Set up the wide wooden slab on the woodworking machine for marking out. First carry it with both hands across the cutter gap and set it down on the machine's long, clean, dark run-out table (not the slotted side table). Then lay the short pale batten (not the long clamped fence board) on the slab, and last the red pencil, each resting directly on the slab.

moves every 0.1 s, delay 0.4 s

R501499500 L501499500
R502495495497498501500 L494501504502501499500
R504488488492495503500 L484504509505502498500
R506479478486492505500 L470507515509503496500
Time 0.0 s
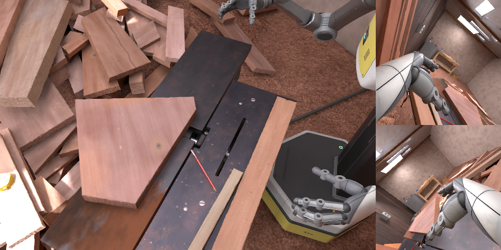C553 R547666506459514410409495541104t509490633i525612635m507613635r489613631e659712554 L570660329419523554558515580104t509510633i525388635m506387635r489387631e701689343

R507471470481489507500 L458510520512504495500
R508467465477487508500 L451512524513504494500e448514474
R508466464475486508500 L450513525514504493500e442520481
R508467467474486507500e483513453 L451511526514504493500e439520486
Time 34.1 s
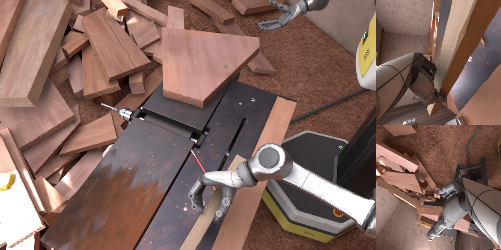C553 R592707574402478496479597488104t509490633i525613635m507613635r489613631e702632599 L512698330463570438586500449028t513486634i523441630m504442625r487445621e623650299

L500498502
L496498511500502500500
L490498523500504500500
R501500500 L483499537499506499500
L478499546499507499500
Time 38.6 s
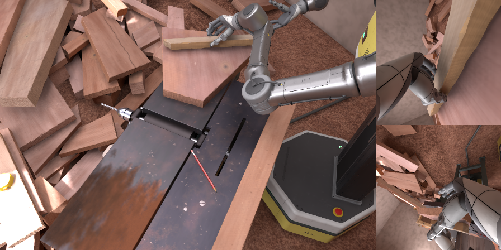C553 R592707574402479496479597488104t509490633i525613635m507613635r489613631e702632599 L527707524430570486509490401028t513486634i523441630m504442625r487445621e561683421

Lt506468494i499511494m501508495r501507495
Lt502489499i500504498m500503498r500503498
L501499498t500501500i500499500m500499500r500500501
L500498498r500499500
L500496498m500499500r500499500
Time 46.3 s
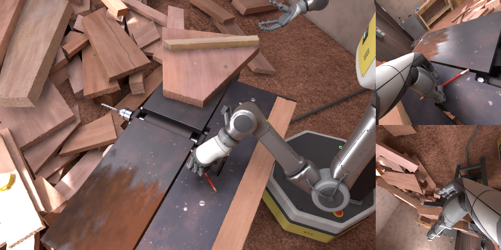C553 R592707574402479496479597488104t509490633i525613635m507613635r489613631e702632599 L513720375498600499589502546009t517468622i518431624m507453580r489456572e606711352

hold
Lt500497500i500503500
Lt501495500i500504500
hold
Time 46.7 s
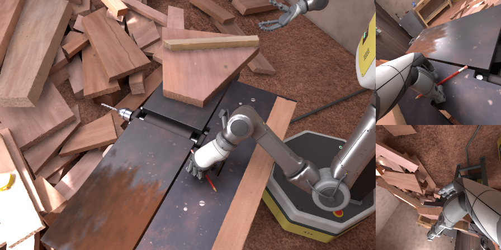C553 R592707574402478496479597488104t509490633i525613635m507613635r489613631e702632599 L513723375500600500589500546009t517468622i518431623m507453580r489456572e607712352

Lt501495500i501504501
Lt501496500
Lt501496500i500504501
Lt501496500i500504500
Lt501496500i500505500
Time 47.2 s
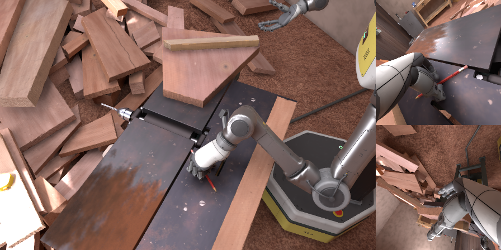C553 R592707574402478496479597488104t509490633i525613635m507613635r489613631e702632599 L513723375500600500589500546004t517464622i518434623m507453580r489456572e607712352

Lt501496500
Lt500498499i500501499m500500499r500500499
Lt500496498i500503498m500500497r500500497
Lt500496498i501503498m500500496r500500497
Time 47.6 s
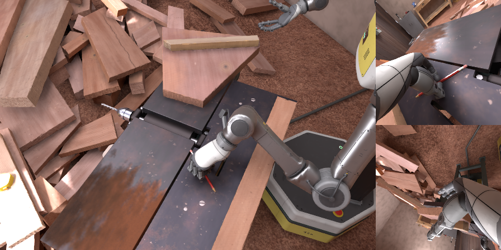C553 R592707574402478496479597488104t509490633i525613635m507613635r489613631e702632599 L513723375500600500589500546000t518459622i519439624m507453580r489456572e607712352

Lt501495499i501504499r500500497
Lm500500497r500500497
Lt500495498m500500497r500500497
Lt500496498m500500497r500500497
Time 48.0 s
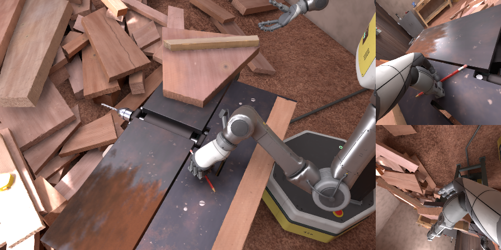C553 R592707574402478496479597488104t509490633i525613635m507613635r489613631e702632599 L513723375500600500589500546000t518457622i519440623m507453579r489456570e607712352

Lt500496498m500500497r500499497
L500499499
L500496499m500499497r500499498
L500491499500500501500
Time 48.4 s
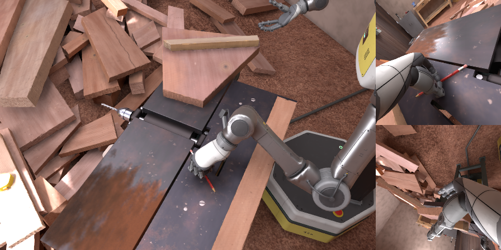C553 R592707574402478496479597488104t509490633i525613635m507613635r489613631e702632599 L513723375500600500589500546000t518457622i520440623m507453575r489456566e607712352

L500487499499500502500e495497496
L500484500497500505500e497496495
L499480500496500509500e500497495
L499475499494500512500
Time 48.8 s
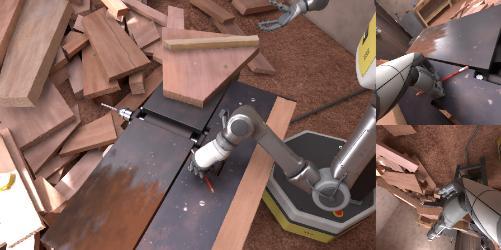C553 R592707574402478496479597488104t509490633i525613635m507613635r489613631e702632599 L513723374500600500589500546000t518457622i520441623m507453571r489455563e607712352

L498473499493500514500
L498472499493500514500
L498474500493500514500
L499480499495500510500
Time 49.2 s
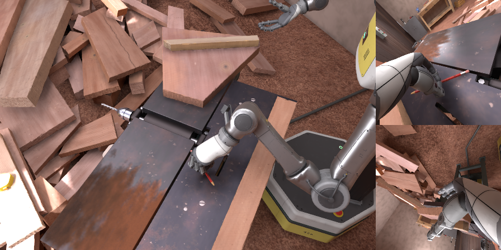C553 R592707574402478496479597488104t509490633i525613635m507613635r489613631e702632599 L513718374495600497589506546000t518457622i520441623m507452570r489455562e606711351

L500490499497500505500
hold
hold
hold
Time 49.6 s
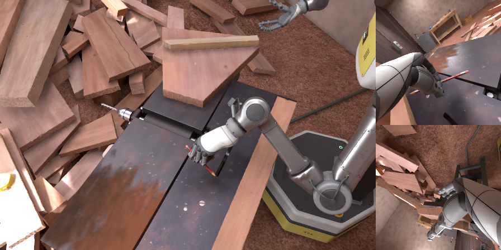C553 R592707574402478496479597488104t509490633i525613635m507613635r489613631e702632599 L511705374474596487585529544000t518457622i520441623m507452570r489455562e607710349

hold
L494496508500504500500
L487492519500508500500
L480487531500512499500e472491506
L475484538500515499500
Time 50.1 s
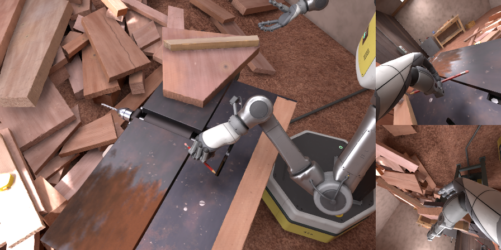C553 R592707574402478496479597488104t509490633i525613635m507613635r489613631e702632599 L510703374470594484584534543000t518457622i520441623m507452570r489455562e607710348

L473482543500517499500
L473482545500518499500
L476483547500518499500
L478484549501519499500
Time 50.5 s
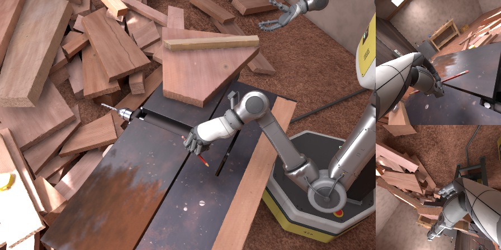C553 R592707574402478496479597488104t509490633i525613635m507613635r489613631e702632599 L506700381469594487588534535000t518457622i520441623m507452570r489455562e601708350

L482487551501520499500e471485516
L486488552500520499500
L490490553500520499500
L494492554501520498500
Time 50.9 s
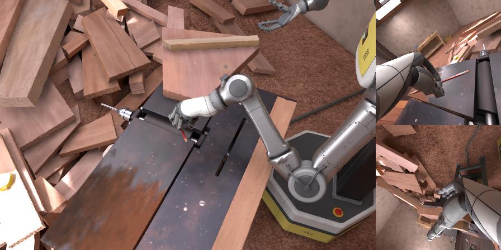C553 R592707574402479496479597488104t509490633i525613635m507613635r489613631e702632599 L494693400469595493594532512000t518457622i520441623m507452570r489455562e587703356

L499496554501520498500
L504498553500520499500
L509501552500520499500
L513504551501521498500
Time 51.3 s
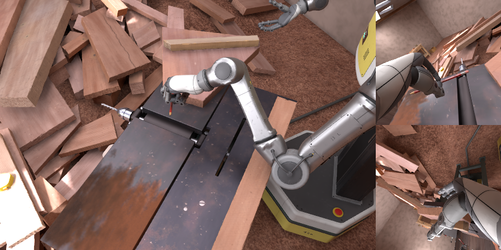C553 R592707574402479496479597488104t509490633i525613635m507613635r489613631e702632599 L488689419470595500595530490000t518457622i520441623m507452570r489455562e576697363

L518507550501521498500
L522508548501520498500
L526511545500520498500
L529513544500520498500
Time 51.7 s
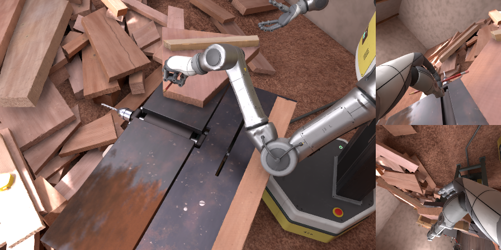C553 R592707574402478496479597488104t509490633i525613635m507613635r489613631e702632599 L489688444474596508588527461000t518457622i520441623m507452570r489455562e569694371

L532515542501520498500
L533517540501520498500
L532520535498518497500
L527522529495515495500
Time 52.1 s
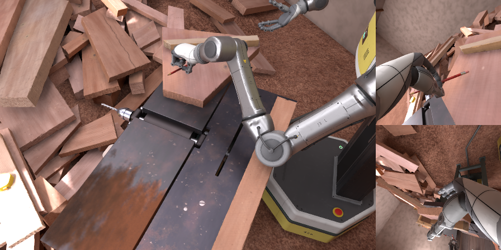C553 R592707574402478496479597488104t509490633i525613635m507613635r489613631e702632599 L497692464480597514574524437000t518457622i520441623m507452570r489455562e567694377

L517522519492510493500
L508521509491505493500
L502519502490501494500
L501517500491500494500
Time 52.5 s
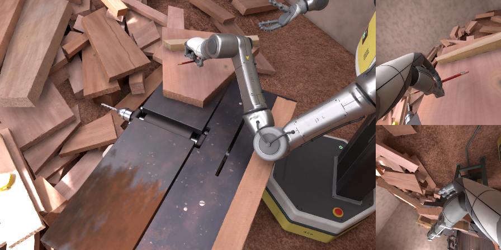C553 R592707574402478496479597488104t509490633i525613635m507613635r489613631e702632599 L509699480486598517555522420000t518457622i520441623m507452570r489455562e567695383

L500513500494500496500
L501511499
hold
L501502498
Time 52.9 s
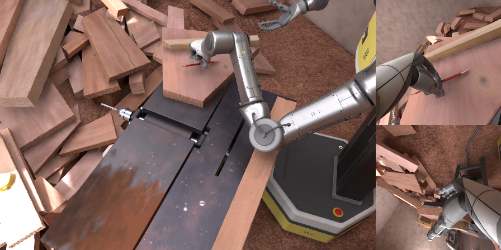C553 R592707574402479496479597488104t509490633i525613635m507613635r489613631e702632599 L514708486497600505549506413000t518457622i520441623m507452570r489455562e564692388

hold
hold
L500500499t501497499i500502499
Lt500499500i500500501
